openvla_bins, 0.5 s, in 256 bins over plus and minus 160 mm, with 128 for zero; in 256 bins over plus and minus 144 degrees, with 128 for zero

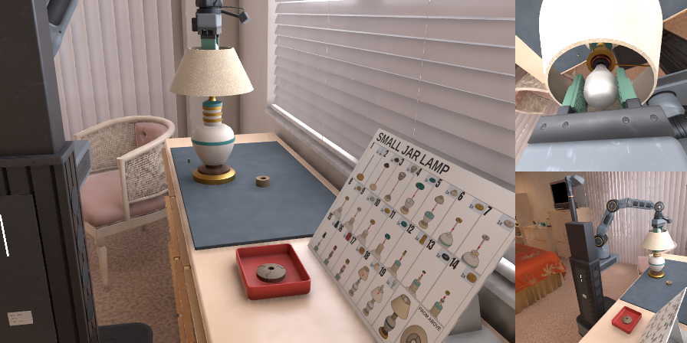R -133 -337 1305, -1 94 33, -6 33 -94, 44. Base. Camera 498, 0 -94 -33

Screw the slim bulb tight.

128 128 128 128 182 147 109 128 128 128
